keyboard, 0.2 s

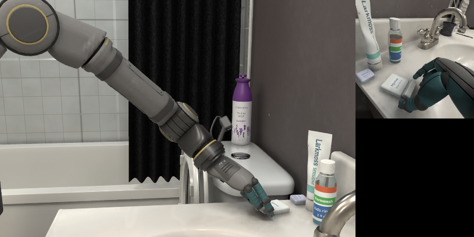R 152 294 631, 54 82 21, 38 -1 -93, 33, tips 12 8 105, 13 70 105, 5 36 62. Camera 313, 0 20 98, 100 0 0

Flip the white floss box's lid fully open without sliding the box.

> f1 i3 l7
